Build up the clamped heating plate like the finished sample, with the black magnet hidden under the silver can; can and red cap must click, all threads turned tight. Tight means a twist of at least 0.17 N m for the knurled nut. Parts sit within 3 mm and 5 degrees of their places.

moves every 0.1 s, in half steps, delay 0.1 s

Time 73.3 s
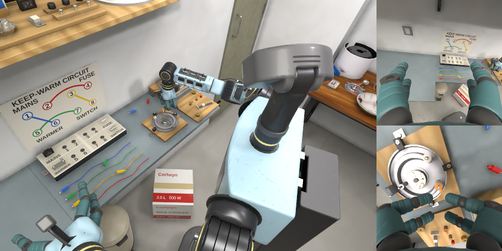C548 R492725478499600501463499593018t519483609i519517609m481517609r481483609e563673449 L448625294438546563566488574112t519566631i519434631m481434631r481566631e504667229

R558470520498606498500
R563488523498610498500
R563500525500610498500e539508496
R561506527500610500500
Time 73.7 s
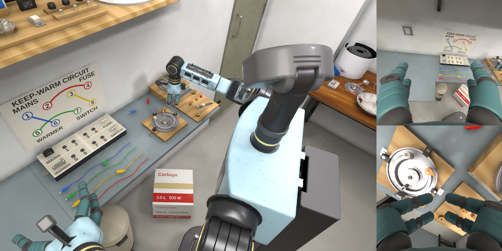C548 R501722482500600500521500598018t519483609i519517609m481517609r481483609e570674449 L448625294438546563566488574112t519566631i519434631m481434631r481566631e504667229

R558510529500612500500
R556510530500612500500
R554510530500612500500
R552510534500610498500
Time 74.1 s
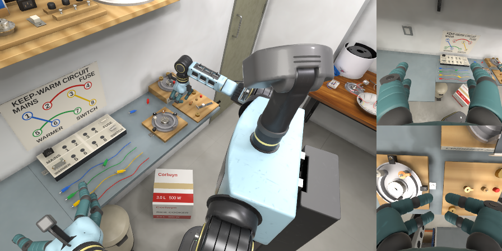C548 R510723487500600500574500567018t519483609i519517609m481517609r481483609e575676447 L448625294438546563566488574112t519566631i519434631m481434631r481566631e504667229

R549510535500610498500
R547516537500610498500
R543524537502610500500
R534540531502608500500e492518483
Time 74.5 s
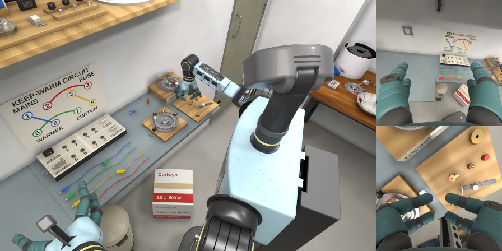C548 R517726493500600499599500512018t519483609i519517609m481517609r481483609e575679444 L448625294438546563566488574112t519566631i519434631m481434631r481566631e504666229

R525554526502598500500
R516560516500570498500
R507558507
R504540503
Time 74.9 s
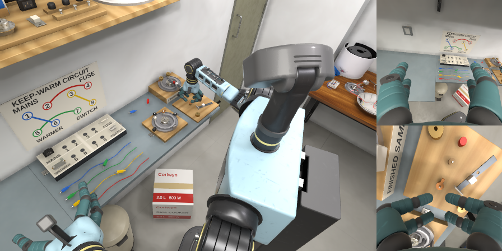C548 R520735497500600499595500469018t519483609i519517609m481517609r481483609e573682442 L448625294438546563566488574112t519566631i519434631m481434631r481566631e504667229

R502522498
hold
R502502498502500500500
hold
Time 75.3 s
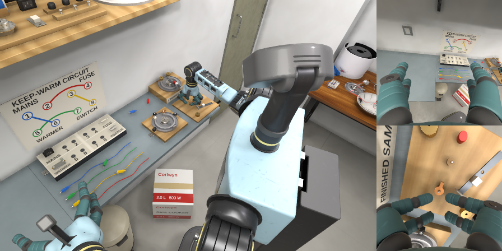C548 R520738497500600500594500467018t519483609i519517609m481517609r481483609e573682441 L448625294438546563566488574112t519566631i519434631m481434631r481566631e504667229

hold
R500510498
R500520498500502500500
R500526498
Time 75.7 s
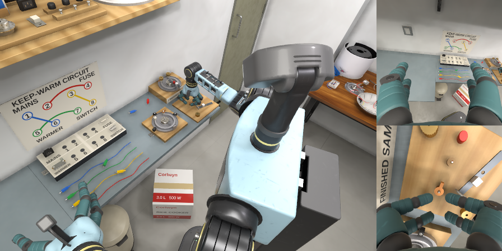C548 R520739496500600500594500467018t519483609i519517609m481517609r481483609e572683441 L448625294438546563566488574112t519566631i519434631m481434631r481566631e504667229

R500524500
hold
R500508498502500502500
hold
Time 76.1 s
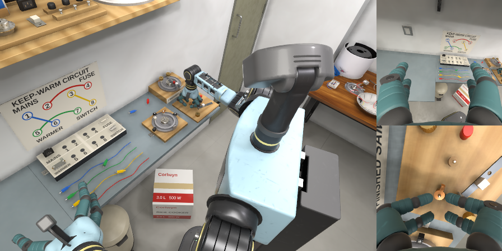C548 R520742497500600500594500466018t519483609i519517609m481517609r481483609e572683440 L448625294438546563566488574112t519566631i519434631m481434631r481566631e504666229

hold
R502500498500500500500
hold
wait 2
Rt500505500i500495500m500495500r500505500
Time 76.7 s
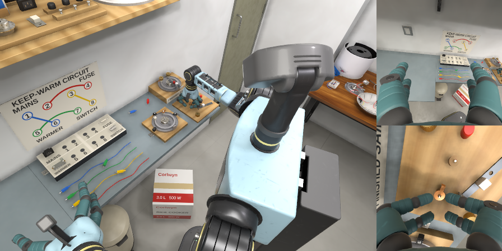C548 R520742496500600500594500466018t519483609i519517609m481517609r481483609e572683440 L448625294438546563566488574112t519566631i519434631m481434631r481566631e504667229

hold
Rt500505500i500495500m500495500r500505500
Rt500505500i500495500m500495500r500505500
Rt500501500i500499500m500495500r500505500
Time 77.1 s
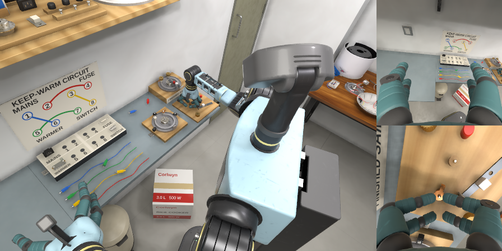C548 R520742496500600500594500466007t519488609i519512609m481512609r481488609e572683440 L448625294438546563566488574112t519566631i519434631m481434631r481566631e504666229

Rt500499500m500495500r500505500
Rm500495500r500505500
Rt500501500i500499500m500497500r500503500
Rt500503498i500497498m500499498r500501498
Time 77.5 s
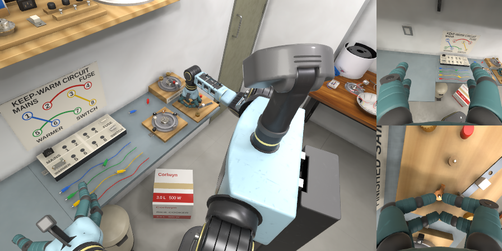C548 R520742496500600500594500466007t519488609i519511609m481507609r481493609e572683440 L448625294438546563566488574112t519566631i519434631m481434631r481566631e504667229

Rt500504498i500495497m500498497r500502497
hold
Rm500497498
Rr500502499
Rm500498499
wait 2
R502492500
R502480500
R500454500
R500430498500494500500
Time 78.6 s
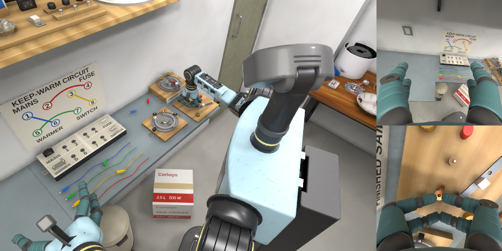C548 R520741497500600500594500466006t519489609i519511609m481506608r481493608e572683440 L448625294438546563566488574112t519566631i519434631m481434631r481566631e504666229

R501422492500470500500
R500426488500444500500
R494436483500424500500e525476524
R491446478500414498500
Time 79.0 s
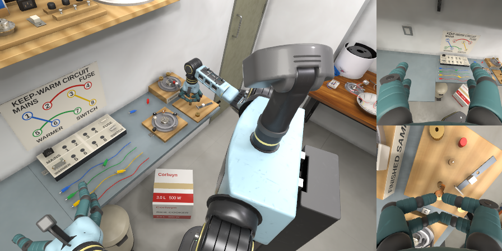C548 R520729495500600501599500484006t519489609i519511609m481506608r481493608e575681443 L448625294438546563566488574112t519566631i519434631m481434631r481566631e504667229

R483454475500410498500
R478460471500410500500
R472468470500410500500
R470472469500410500500
